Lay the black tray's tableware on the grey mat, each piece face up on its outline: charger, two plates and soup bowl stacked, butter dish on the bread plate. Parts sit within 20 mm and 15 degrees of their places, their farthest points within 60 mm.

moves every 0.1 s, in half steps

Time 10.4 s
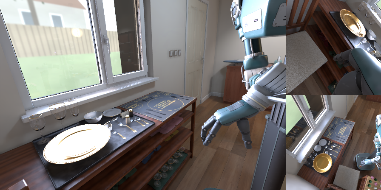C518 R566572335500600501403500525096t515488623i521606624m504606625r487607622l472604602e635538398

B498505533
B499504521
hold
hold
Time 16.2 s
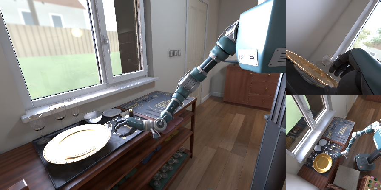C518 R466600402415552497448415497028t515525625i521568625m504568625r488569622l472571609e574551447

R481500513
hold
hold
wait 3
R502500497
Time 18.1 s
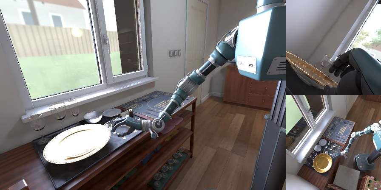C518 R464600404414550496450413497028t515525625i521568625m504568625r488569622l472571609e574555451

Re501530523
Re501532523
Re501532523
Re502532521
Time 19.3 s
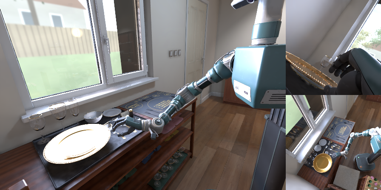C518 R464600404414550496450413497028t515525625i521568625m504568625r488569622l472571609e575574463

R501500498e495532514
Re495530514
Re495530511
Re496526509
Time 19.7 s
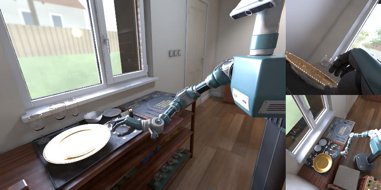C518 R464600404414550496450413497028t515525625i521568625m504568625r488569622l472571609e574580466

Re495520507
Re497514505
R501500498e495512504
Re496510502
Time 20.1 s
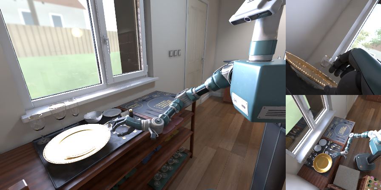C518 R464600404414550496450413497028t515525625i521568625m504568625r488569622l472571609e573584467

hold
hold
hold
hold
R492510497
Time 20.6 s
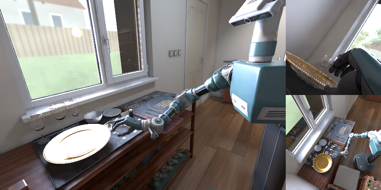C518 R464600404414550496450413497028t515525625i521568625m504568625r488569622l472571609e573584468

R481520496
R469532495
R462534495502502501500
R460528494
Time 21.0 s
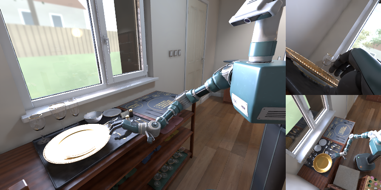C518 R458605404413550497450413497028t515525625i521568625m504568625r488569622l472571609e571586463

R462516495
R462504498
R465500497
R472498497
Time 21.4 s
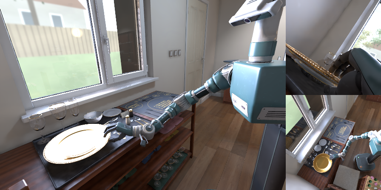C518 R450607403413550497450413497028t515525625i521568625m504568625r488569622l472571609e567586457

R480500498e484492488
hold
hold
hold
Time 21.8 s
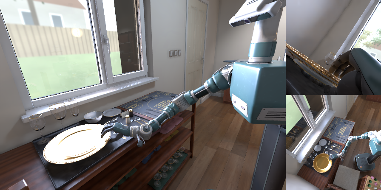C518 R448608403413550497450413497028t515525625i521568625m504568625r488569622l472571609e565585455

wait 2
Rt500506500i500496500m500496500r500495500l500495500
R504500498
R507502497t500506500i500496500m500496500r500495500l500495500
R508504499t500505500i500495500m500496500r500495500l500495500
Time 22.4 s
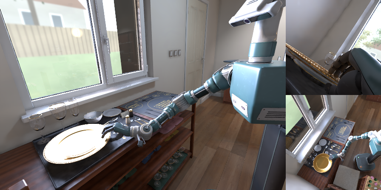C518 R448608403413550497450413497018t515531625i521564625m504564625r488565622l472566609e565585456

R508504499t500505500m500496500r500495500l500495500
R507504497t500505500i500495500m500496500r500495500l500495500
Rt500505500i500495500m500496500r500495500l500495500
R504500498t500505500i500499500m500496500r500495500l501495500
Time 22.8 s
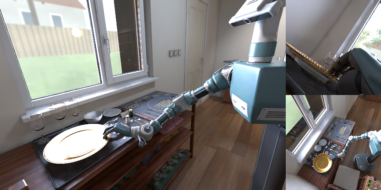C518 R449608403413550497450413497009t515536625i521560626m504560625r487559622l472560609e565586456

Rt500505500m500501500r500500499l501495500
Rt500505500l500495500
R502496497499500504500t501507497i500493498m500497499r500497499l500498500
R502484497499500509500t502518492i499487496m500493498r500497499
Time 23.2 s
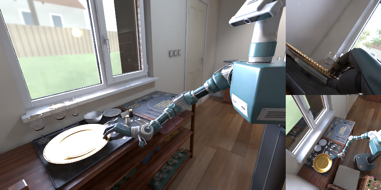C518 R449608403413549497451413497003t515542624i521560626m504560625r487559621l472555609e566586456

R502466497500498517500t504527485i499481493m500490496r501496499
R501448498504498525500t504530483i499483493r501496499
R497438498509500529500t504530483i499483492m501492496l500499500
R495436497512500531500t503529484i498482492m501492497
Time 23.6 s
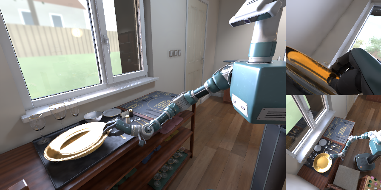C518 R449599403407536497464407495000t516545623i522557625m504557624r488557621l472555609e565586456

R493436495514498532500t503528485r500496498l501498499e480476498
R497436498514496532500t503527485i499481492l501497499
R500438497514496532500
R501444498511496530500t503526486i502479491
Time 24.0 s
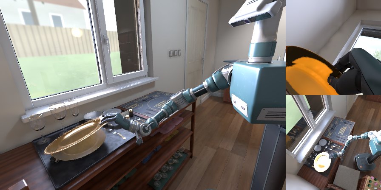C518 R448586403401515498485402485000t516546622i518559626m504556625r488554620l472554609e562581456

R501454496508496523500
R500466497506498516500r500499500
R501484498503500510500
R501492498500500507500t497527485i493480491m500495497r500499500
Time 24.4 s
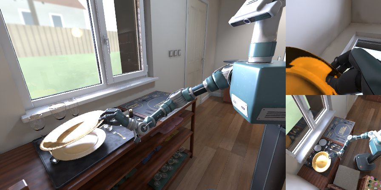C518 R447580403400504497497402480000t520545623i527557626m504555624r488555621l474555609e560579456

hold
hold
Rt498526486i496479490r500498499l502497499
hold
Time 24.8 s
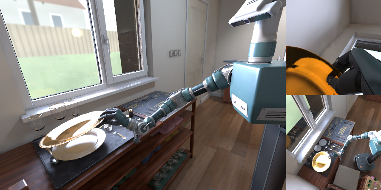C518 R447579402400503496498402481000t518545623i523558626m504555624r488554621l473555609e560579456

hold
R503496500t497525486i496478490
hold
hold
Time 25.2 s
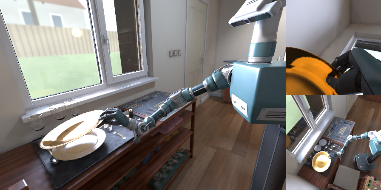C518 R447579403400503496498402481000t519544623i527557625m504555624r487554620l474555609e560579456

hold
R513496502500502503500
R529496508500506503500
R553496516500512503500t494527486
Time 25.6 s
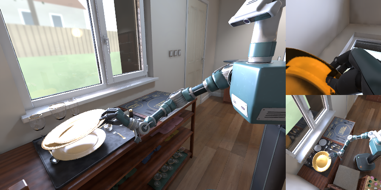C518 R449579404400503498497402481000t519544623i528556625m504555624r487554621l474556609e562580458

R574496524500516503500
R593498532500522503500
R603498539500524503500i492479490l502496498e563524550
R609500541500526503500e565520547
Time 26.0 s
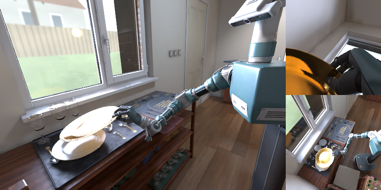C518 R466579411401503512495402481000t519544623i526557625m504555624r487554621l474556609e573585467

R609502544500528503500e566518542
R607504547499528504500t496525487r501498500l502499499
R606504548499528504500
R603504552500528503500
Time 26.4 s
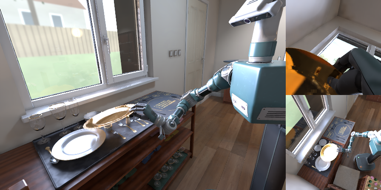C518 R488580421405503530491402483000t516545623i520558625m504555624r488554621l474556609e587588476

R601502555502528504500i499479490l502499499
R599502558502528504500e560496536
R596504561500528503500
R593504566500528503500i496478490r500497499l500499499
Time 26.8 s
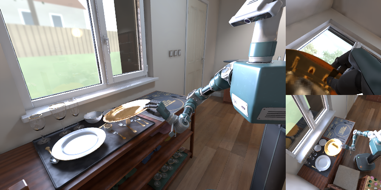C518 R508581433412503547488402485000t517544623i525557625m504555624r488555621l475558609e599588482

R589504571502530504500
R586504576502530504500
R582506578500530503500t499524488i502480492r501496498e554474534
R577506585502530501500e554468534
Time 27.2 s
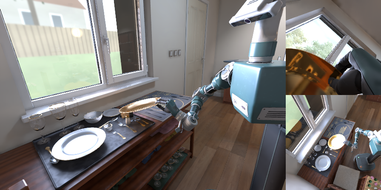C518 R526582449423503564486402488000t514544623i519557625m504556624r488554621l474558608e612585489

R572506588502530501500e566474525
R568508590502530504500t498527487i493480490m500496498r500496498l499498500e579482517
R567510592502530504500e584484513
R562510596503530502500e577482509
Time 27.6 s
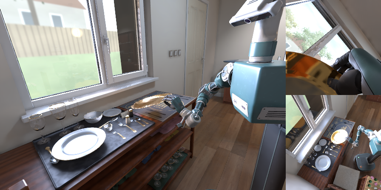C518 R540584468437503578484402491000t513542623i520556625m504555624r488555621l473559609e626581493

R558510598502530501500t502527487i499482492l500497499e574480506
R554510600502528501500e566478503
R552512599502528501500i502483493l501497499e563480501
R549512599503528502500e556484498
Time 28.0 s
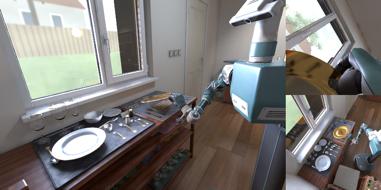C518 R551586489453504588482402494000t512543623i517556625m504555624r488555621l472558609e640576494

R546514597503528502500t504527486e554494490
R539520587500524503500t504527487i500482492e550508482
R530530568496520502500e544526470
R519544543493514503500e539548456
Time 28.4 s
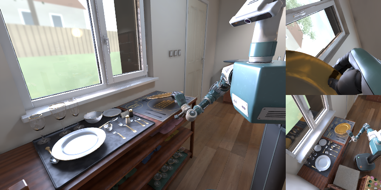C518 R560590507468504594482402498000t513543623i519556625m504555624r488555621l473558609e649577491

R510554524490508503500e531560446
R506560509483506503500e519554452
R503556500478504504500
R501550496470504503500t504526487l499498500
